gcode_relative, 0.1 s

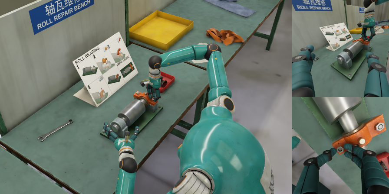R 417 -378 113, 1 0 -100, 73 -68 1, 18, tips 0 -18 145, 12 17 146, -12 18 146. L 458 -25 195, 50 -87 -7, -85 -47 -23, 126, tips 0 75 145, 12 -74 147, -12 -74 147. Base. Camera 20 917 1258, 25 -72 -65, -94 -34 2

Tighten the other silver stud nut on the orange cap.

T1 G91 G1 X-0.1 Y-0.2 Z-1.3 A0.1 B-0.1 C12.2 S18.3
